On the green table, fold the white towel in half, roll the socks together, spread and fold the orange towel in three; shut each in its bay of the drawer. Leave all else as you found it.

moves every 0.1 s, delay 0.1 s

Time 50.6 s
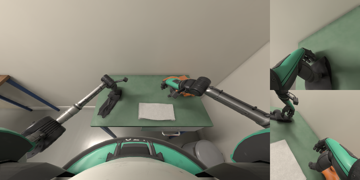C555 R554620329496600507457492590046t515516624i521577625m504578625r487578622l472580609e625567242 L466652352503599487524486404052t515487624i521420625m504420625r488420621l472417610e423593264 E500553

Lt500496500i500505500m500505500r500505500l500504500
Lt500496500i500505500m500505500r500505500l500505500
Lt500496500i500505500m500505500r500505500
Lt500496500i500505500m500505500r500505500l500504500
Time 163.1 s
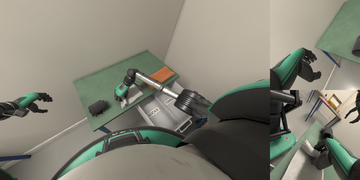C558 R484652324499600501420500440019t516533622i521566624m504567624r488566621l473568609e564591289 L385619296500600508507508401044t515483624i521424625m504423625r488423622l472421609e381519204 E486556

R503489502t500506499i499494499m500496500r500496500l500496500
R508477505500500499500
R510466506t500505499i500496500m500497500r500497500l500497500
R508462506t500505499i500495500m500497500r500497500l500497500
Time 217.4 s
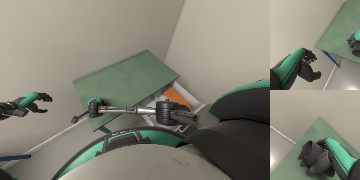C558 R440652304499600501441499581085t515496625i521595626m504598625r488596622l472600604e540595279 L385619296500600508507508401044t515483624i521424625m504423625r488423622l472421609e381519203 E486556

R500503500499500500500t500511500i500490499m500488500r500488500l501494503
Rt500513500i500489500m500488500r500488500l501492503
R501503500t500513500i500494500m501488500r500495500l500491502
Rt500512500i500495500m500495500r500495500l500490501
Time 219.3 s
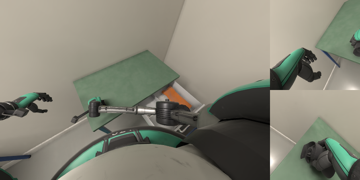C558 R440653304499600500441499581024t516530622i521567624m504570624r488569622l473570609e540595279 L385619296500600508507508401044t515483624i521424625m504423625r488423622l472421609e381519203 E486556

Rt500505499i500496500m500496500r500495500l500496500
Rt500506499i500495499m500496500r500496500l500496500
R502503499m500496499r500496500
Rt500505499i499495499m500496500l500497500
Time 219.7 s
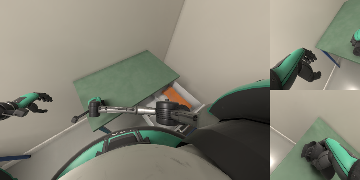C558 R440653304498600500441499581016t516533622i521564624m504566624r487564622l473565609e540595279 L385619296500600508507508401044t515483624i521424625m504423625r488423622l472421609e381519203 E486556

Rt500505499i499496500r500497499
Rt500505499i500496500m500497500r500497499l500498500
Rt500506499i500496500m500497500l500498500
Ri500495499m500496500r500497500l500497500
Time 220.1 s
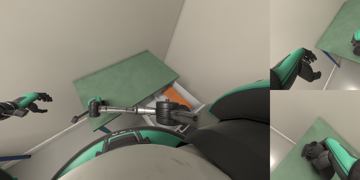C558 R440653304498600500441499581010t517536622i521561624m504562624r487560622l473562609e540595279 L385619296500600508507508401044t515483624i521424625m504423625r488423622l472421609e381519203 E486556

Rt500506499i500494499r500497500l500497500
R501493500t499506498m500496499r500496500l500497500
R504479501t500507498i500495499
R505465503t500508498i500494499m501497499r500497500l500498500
R506459504
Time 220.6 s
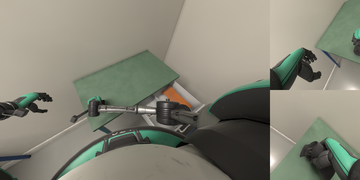C558 R441649304499600500441499581008t517536622i521559625m504560624r487557622l473559609e541595279 L385619296500600508507508401044t515483624i521424625m504423625r488423622l472421609e381519203 E486556

R504465503m500497499r500498500l500498500
R502481502t500509497i499494498m500496499r500497499
Rl500498500
hold
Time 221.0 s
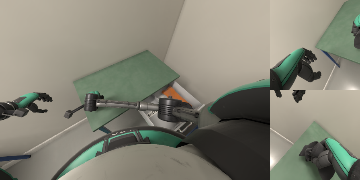C558 R442636305499600500441499581007t517536623i521558625m504559624r487556622l472557609e543594282 L385619296500600508507508401044t515483624i521424625m504423625r488423622l472421609e381519203 E486556

hold
Rt500510497i500493498
R501499499
R516496501499500499500m500496499r501498500e514500505
R537493502497499497500l500499500e532501508
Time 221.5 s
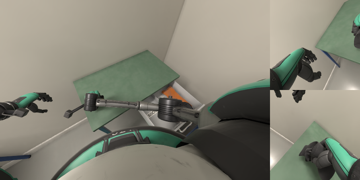C558 R443636305499600500441500581007t517536623i521558625m504558625r487555622l472556609e543594282 L385619296500600508507508401044t515483624i521424625m504423625r488423622l472421609e381519203 E486556

R552492504496499496500e544501508
R556491504496499496500r500498499e547500505
R555491504496499496500t500511497e547497504
R555491504495499496500e547494503
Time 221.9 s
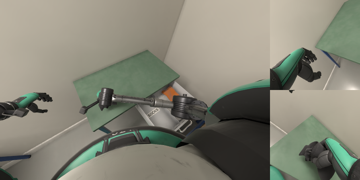C558 R463632306504600495440506580007t517536623i521557625m504557625r487554622l472555609e559594285 L385619296500600508507508401044t515483624i521424625m504423625r488423622l472421609e381519203 E486556

R555492503495500496500i500493498m500496499r500498500e547491501
R555493503495500496500l500499500
R555496500496499496500t500512496
R555499498497498497500i499492497r500498499
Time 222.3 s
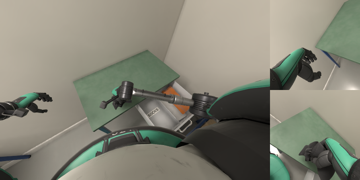C558 R486629307509599489440514579006t517536624i521557625m504557625r487554622l472554609e579591285 L385619296500600508507508401044t515483624i521424625m504423625r488423622l472421609e381519203 E486556

R555503495498497498500m501496498
R555506493499497499500
R555509491500497499500
R554510490500497500500
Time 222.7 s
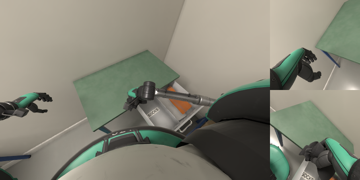C558 R509631305511599487437517576006t517535624i521557625m504557625r487553622l472554609e600582279 L385619296500600508507508401044t515483624i521424625m504423625r488423622l472421609e381519203 E486556

R554511490500497500500m500496499
R554511490499497500500
R554511491499497499500
R553511491500497499500r501498500
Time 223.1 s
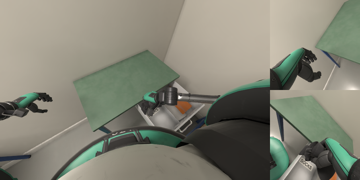C558 R531635301511599487434517573006t517536624i521557625m504556625r487553622l472554609e620563271 L385619296500600508507508401044t515483624i521424625m504423625r488423622l472421609e381519203 E486556

R550513491500497500500
R545517491500498500500
R534527494501503501500
R521538497502509502500
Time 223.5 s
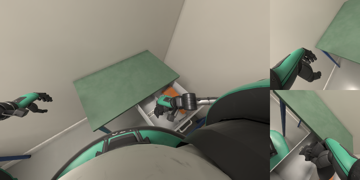C558 R551642297512599488432517571006t517535624i521557625m504556625r488553622l472554609e628541268 L385619296500600508507508401044t515483624i521424625m504423625r488423622l472421609e381519203 E486556

R510547499503513502500l500499500
R503552501504514502500
R499551503504512503500e489545492
R496546506504508503500
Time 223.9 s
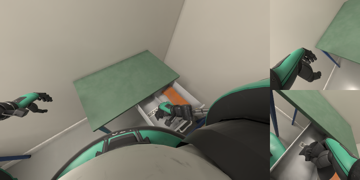C558 R554662297506599491445511583006t517536624i521557625m504556625r488553622l472553609e627552265 L385619296500600508507508401044t515483624i521424625m504423625r488423622l472421609e381519203 E486556

R493539510505501503500
R490533513505495502500
R489528515505492502500
R489527516504491503500
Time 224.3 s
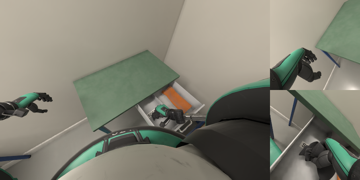C558 R551678302503600497444504583006t517536624i521557625m504556625r488553622l472553609e621567262 L385619296500600508507508401044t515483624i521424625m504423625r488423622l472421609e381519203 E486556

R493519511503493502500t499507498i500497499m500501499r500503500l499505501
R497508505t498492501i500511501m500513501r499515501l498517502
Rt498477501i500520501m500519500r500526500l499526501
Rt498474501i500524500m500523500r500528499l501524499
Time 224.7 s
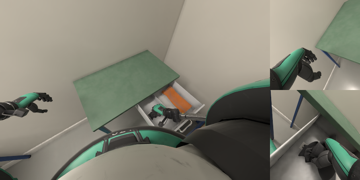C558 R548684305500600500438500578016t516532624i521563626m504564626r487562623l470564611e616574262 L385619296500600508507508401044t515483624i521424625m504423625r488423622l472421609e381519203 E486556

Rt499476499i500519499r501518498l502516498
Rt500490499i500510499m500509499l502509498
Rt500498500i500503500
Rm500502500r500501500l500503500
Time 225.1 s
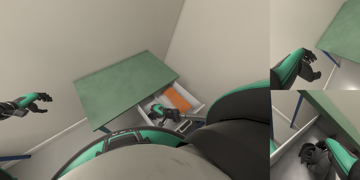C558 R548684305500600500438500578062t515507624i521585625m504583625r488584621l472585609e616574262 L385619296500600508507508401044t515483624i521424625m504423625r488423622l472421609e381519203 E486556

Rt500496500i500505500m500507500r500506500l500506499
R500500500t500489500i500511500m500512500r500512500l500510497
Rt500488500i500513500m500513500r500512500l500510496
Rr500508500
hold
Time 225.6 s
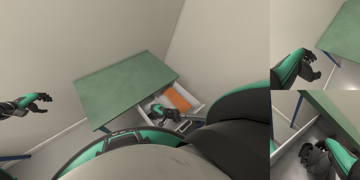C558 R548684305500600500438500578081t515499625i521595626m504595625r488595622l472595606e616574262 L385619296500600508507508401044t515483624i521424625m504423625r488423622l472421609e381519203 E486556

R500499500t500498500r500502500l500502500
R500483500i500501500m500501500r500502500
R500462500t500501500i500499500m500499500r500499500l500495502
R501454500503502501500t500507500i500494500m500493500r500493500l500494503
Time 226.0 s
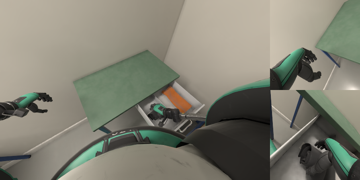C558 R548682305500600500438500579089t515495624i521599626m504599625r488599622l472599605e617573262 L385619296500600508507508401044t515483624i521424625m504423625r488423622l472421609e381519203 E486556

R501459498505506503500t500512500i500489500m500488500r500488500
R502468495508510505500t500511500i500489500m500488500r500488500l500492503e511482492
R502474495510513506500t500510500i500489500m500488500r500488500l501490502
R502477495512514506500t501500500i500501500m500499500r500495500l501493501
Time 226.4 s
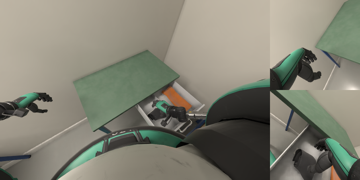C558 R549665305497600507445493583068t515505625i521589626m504588625r488588622l472592608e624562261 L385619296500600508507508401044t515483624i521424625m504423625r488423622l472421609e381519203 E486556

R502478495512515506500t500505500i500499500m500499500r500496500l500495500
R503478495513515507500t500501500i500497500m500497500r500497500l500499500
R502479496513514507500t500503500i500497500l500497500
R501485496509510505500t500503500i500496500m500496500
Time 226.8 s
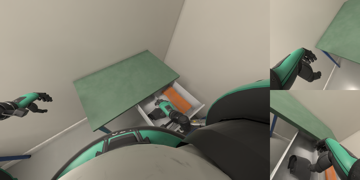C558 R550655304492597525464474590059t515510625i521585626m504584625r488581622l473584609e626560257 L385619296500600508507508401044t515483624i521424625m504423625r488423622l472421609e381519203 E486556

R501493498504505502500t500504500i500496500
Rt500502500i500499500
R500500501t500507499i500496499m500497499
Rt500500499i500500499m500499500
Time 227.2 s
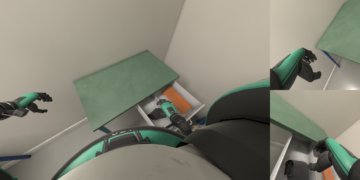C558 R550651303490594533474466590052t515513625i521581626m504580625r488580622l473581609e626560255 L385619296500600508507508401044t515483624i521424625m504423625r488423622l472421609e381519203 E486556

Rt499500500i500499500 B496498500
Rt500498500 B486495500
Rm500501500 B473490500
B461486500
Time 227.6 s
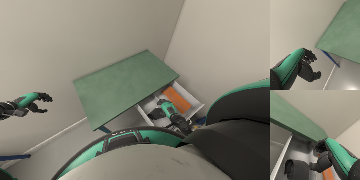C558 R550651303491594533473466590050t515514624i521580625m504579625r488580622l473581609e627560254 L385619295500600508507508401044t515483624i521424625m504423625r488423622l472421609e382519202 E486556

B453482500
B448481499
B447480499
B449481500
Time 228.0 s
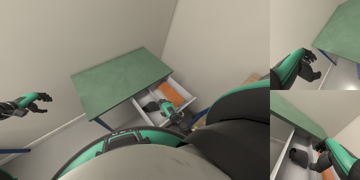C558 R550651304490594533474466590050t515515624i521579626m504580625r488580622l473581609e626560256 L385619296500600508507508401044t515483624i521424625m504423625r488423622l472421609e381519204 E486556

B456483500
B465487500
B476492500
hold
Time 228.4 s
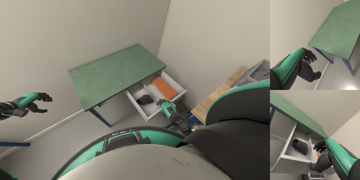C558 R550651304490594533474465590050t515514624i521579626m504580625r488580622l473581609e625560256 L385618296499600509507509401044t515483624i521424625m504423625r488423622l472421609e380519204 E486556

hold
hold
hold
hold
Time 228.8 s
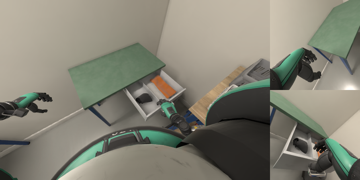C558 R550651303491594533473466590050t515514624i521579626m504580625r488580622l473581609e627560255 L385619296500600508507508401044t515483624i521424625m504423625r488423622l472421609e382519203 E486556

hold
hold
hold
hold
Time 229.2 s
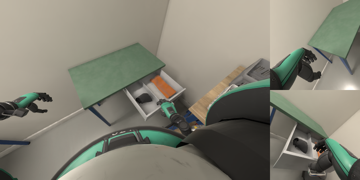C558 R550651304490594533474465590050t515514624i521579626m504580625r488580622l473581609e626560256 L385619296499600509507509401044t515483624i521424625m504423625r488423622l472421609e381519204 E486556

hold
hold
R513507495503501501500t500505500i500495500m500495500r500495500l500496500
R523515491507501502500
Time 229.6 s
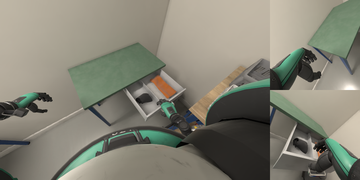C558 R550651303490594533473466590050t515514624i521579626m504580625r488580622l473581609e626560255 L385619296500600508507508401044t515483624i521424625m504423625r488423622l472421609e381519203 E486556

R519522491509502502500t500505500i500495500m500495500r500495500l500496500
R509524495509504502500t500504500i500494500m500495500r500495500l500496500
R503525496509505502500t500503500i500494500m500495500r500495500l500496500
R500524498509505502500t500503500i500494500m500495500r500495500l500496500
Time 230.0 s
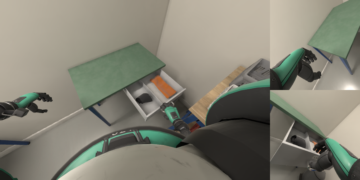C558 R556659301489589544478455587038t515520624i521573626m504574625r488574622l473576609e624565250 L385619296500600508507508401044t515483624i521424625m504423625r488423622l472421609e381519203 E486556

R496522503509504502500t500503500i500494500m500495500r500495500l500496500
R491518511508502502500t500504500i500494500m500495500r500495500l500496500
R483510525506498502500t500504500i500494500m500495500r500495500l500496500
R474505538505495502500t500504500i500496500m500496500r500495500l500495500
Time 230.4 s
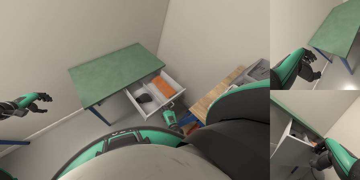C558 R555668303489583555484444581026t515523624i521563625m504566625r488567622l473571609e617577245 L385619296500600508507508401044t515483624i521424625m504423625r488423622l472421609e381519204 E486556

R470502546505493501500t500504500i500496500m500497501r500495500l500495500
R469501546505493501500t500504500i500496500m500497501r500495500l500495500
R470500546505493502500t500504500i500496500m500497501r500495500l500495500
R470500545506492502500t500505500i500496500m500497501r500495500l500495500
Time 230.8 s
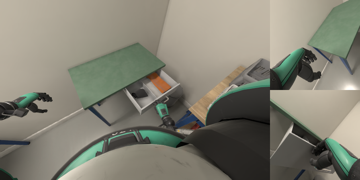C558 R544669319483578561479437575014t515528624i521557625m504558624r488561622l473565609e610585250 L385619296499600508507508401044t515483624i521424625m504423625r488423622l472421609e381519203 E486556

R470500544508491502500t500505500i500496500m500497501r500495500l500495500
R471501542508491503500t499505500i500497500m500497501r500495500l500495500
R475501537506493503500t499505500i500497500m500498501r500495500l500494500
R479500532503495501500t500505500l500494500
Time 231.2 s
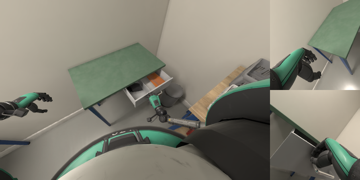C558 R531669337472570566473428564002t515534624i521551625m504550624r488555622l472559609e599592259 L385619296499600508507508401044t515483624i521424625m504423625r488423622l472421609e381519204 E486556

R481500528501497500500t500505500
R482500526500498501500t500505500
R485500522t500506500
R487500518500499500500t501505498i500499500m500501500
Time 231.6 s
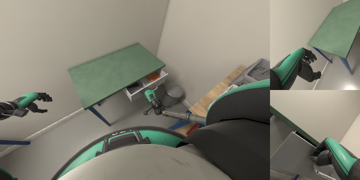C558 R523670349468567567471426560000t515538625i520549625m504548624r488551622l472553609e591595267 L385619296500600508507508401044t515483624i521424625m504423625r488423622l472421609e381519203 E486556

R489500516t501506498
R490499515
R491499513
R492499512m500501501
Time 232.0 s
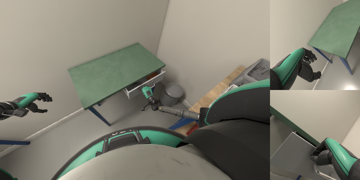C558 R518670356467567567470426560000t515539625i521549625m504548624r488551622l472553609e585596271 L385619296500600508507508401044t515483624i521424625m504423625r488423622l472421609e381519203 E486556

R493499511
R494500509
R495500508
R495500508
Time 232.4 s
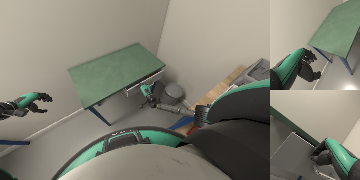C558 R516669361467567567470426560000t515539625i521549625m504549624r488551622l472553609e581596274 L385619296500600508507508401044t515483624i521424625m504423625r488423622l472421609e381519203 E486556

R495500508
R495500508t501505498
hold
R499500502
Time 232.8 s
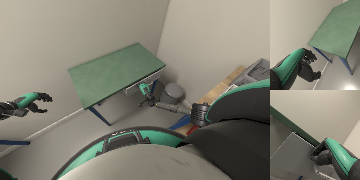C558 R513669364467567567470426560000t515539625i521549625m504549624r488551622l472553609e578596276 L385619296500600508507508401044t515483624i521424625m504423625r488423622l472421609e381519203 E486556

hold
Rt500504499
hold
R500500501i501500500
R499500502
R498500504
R497500504
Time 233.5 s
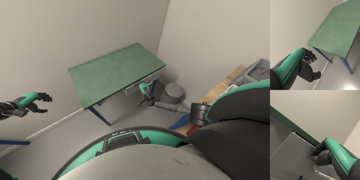C558 R513669364467567567470426560000t514539624i521549625m504549624r488551622l472553609e578596276 L385619296500600508507508401044t515483624i521424625m504423625r488423622l472421609e381519203 E486556

R497500504
R496500504
R496500505i499499500
R496501505
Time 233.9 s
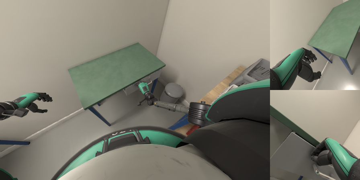C558 R512669366467567567470426560000t514539624i522549625m504549624r488551622l472553609e576596277 L385619296500600508507508401044t515483624i521424625m504423625r488423622l472421609e381519203 E486556

R497500504
R497500505
R500500500
hold
